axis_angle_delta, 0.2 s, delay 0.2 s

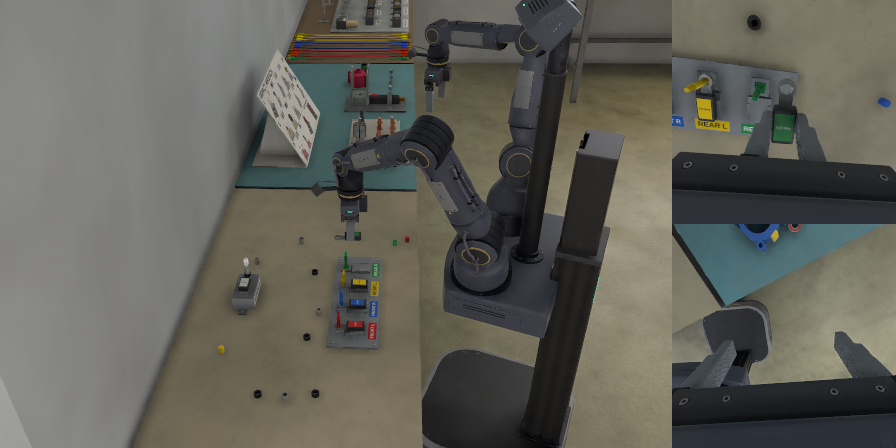R 376 -389 246, 0 0 -100, 0 -100 0, 110. L 412 199 102, 1 0 -100, 39 -92 1, 25. Base. Camera -231 1576 1177, 37 -74 -57, -90 -43 -3

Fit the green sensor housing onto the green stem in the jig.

right position: 0.1 0.0 0.0; rotation: -0.66 -0.75 -0.01 0.1
left position: -3.6 2.8 -1.0; rotation: 0.05 0.16 -0.99 2.4; gripper: 2.0
base: 0.0 0.0 0.0
